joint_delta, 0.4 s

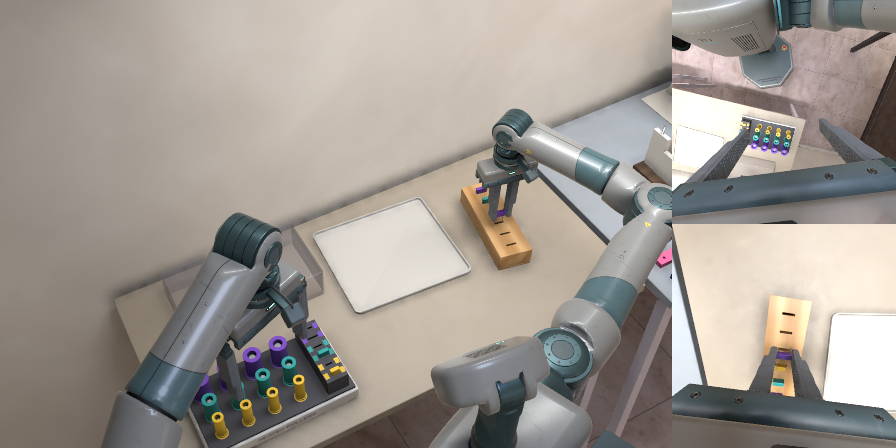R joints 94 90 -88 94 -90 95 -143, 444 -680 86, 1 0 -100, 55 84 0, 27. L joints 144 32 -88 102 144 -108 80, 369 132 488, 0 0 -100, 0 100 0, 128. Torso joints 614. Base. Camera -198 573 1550, 46 -49 -74, -76 -65 -4

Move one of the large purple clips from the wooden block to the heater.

R540458571548531614581490 L500500500500500500500500 B500500500
